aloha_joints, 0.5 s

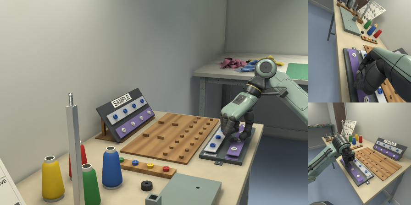R joints 17 5 121 35 -106 -50, 498 0 828, 0 0 -100, 65 76 0, 3, tips 22 38 129, 24 68 131, 8 52 81, -13 50 73. Torso joints 575. Camera 345 1061 1272, 38 -88 -28, -92 -39 -1
[0.292, 0.085, 2.118, 0.611, -1.855, -0.880, 0.03, 0.022, 0.038, 0.129, 0.024, 0.068, 0.131, 0.008, 0.052, 0.081, -0.013, 0.050, 0.073, 0.575]

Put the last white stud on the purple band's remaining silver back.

[0.293, 0.087, 2.122, 0.612, -1.859, -0.877, 0.04, 0.022, 0.036, 0.129, 0.024, 0.069, 0.131, 0.008, 0.052, 0.082, -0.013, 0.050, 0.072, 0.575]
